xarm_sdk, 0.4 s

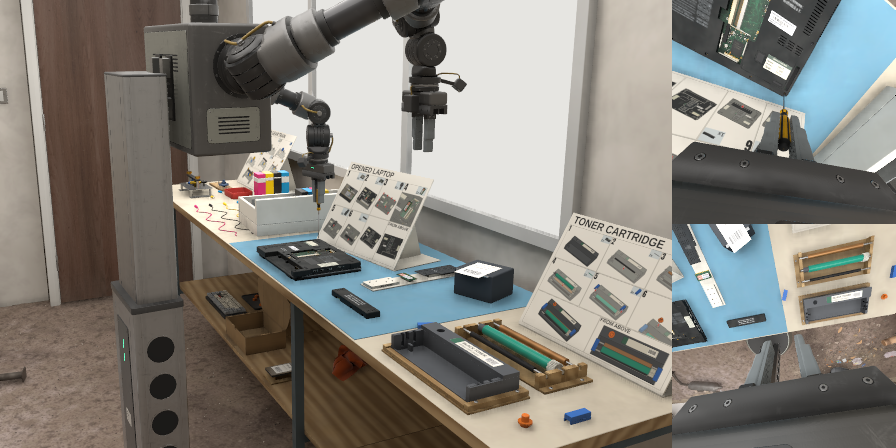R 449 -290 1242, 0 0 -100, 0 -100 0, 30. L 570 452 970, 0 0 -100, -21 98 0, 14. Base. Camera -498 -1609 1457, 47 85 -24, 88 -48 0
right.set_servo_cartesian([449.3, -290.4, 1241.6, 179.9, -0.1, -0.3])
right.set_gripper_position(231)
left.set_servo_cartesian([570.4, 451.6, 970.1, -180.0, 0.1, -167.7])
left.set_gripper_position(105)
base.move(0.0, 0.0, 0.0)

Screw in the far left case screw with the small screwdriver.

right.set_servo_cartesian([449.2, -290.6, 1241.5, 180.0, -0.1, -0.3])
left.set_servo_cartesian([571.0, 454.8, 967.8, -179.9, 0.1, -167.7])
left.set_gripper_position(0)
